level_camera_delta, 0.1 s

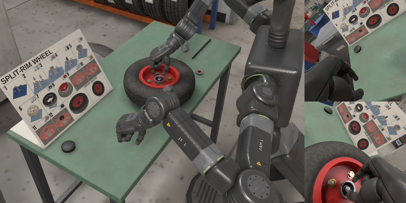R 29 828 1122, 0 100 -1, -99 0 -10, 10, tips 15 29 125, 15 65 126, 7 43 75, -10 40 66, -22 39 60. L -64 775 694, 0 100 0, 92 0 -38, 10, tips 15 -29 125, 15 -65 126, 6 -43 74, -10 -40 67, -22 -39 59. Base. Camera 940, 0 66 75, 100 0 0

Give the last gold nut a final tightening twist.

R496498519500487500501t500500500i500500500m500500500r500500500l500500500 L500500500t500500500i500500500m500500500r500500500l500500500
